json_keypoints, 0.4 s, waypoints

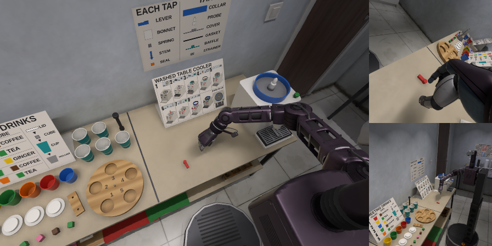R 428 53 131, 0 0 -100, -34 94 0, 19, tips 13 17 104, 13 61 105, 6 37 62, -8 34 55, -18 33 50. Base. Camera 78 281 988, 51 -16 -85, -28 -96 2
{"arm": {"points": [428.0, 52.3, 251.3, 435.0, 34.4, 131.2, 421.8, 71.2, 131.3], "thumb": [12.8, 17.5, 104.3], "index": [13.1, 61.5, 105.3], "middle": [5.6, 36.8, 62.3], "ring": [-8.5, 33.5, 55.4], "little": [-18.2, 33.1, 49.5]}, "base": [0.0, 0.0, 0.000]}

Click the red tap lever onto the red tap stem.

{"arm": {"points": [428.1, 53.2, 251.2, 435.0, 35.4, 131.1, 421.8, 72.2, 131.3], "thumb": [12.8, 17.3, 104.3], "middle": [5.6, 36.9, 61.5], "ring": [-8.5, 33.6, 55.1], "little": [-17.5, 33.1, 49.2]}, "base": [-7.3, 104.5, -0.081]}
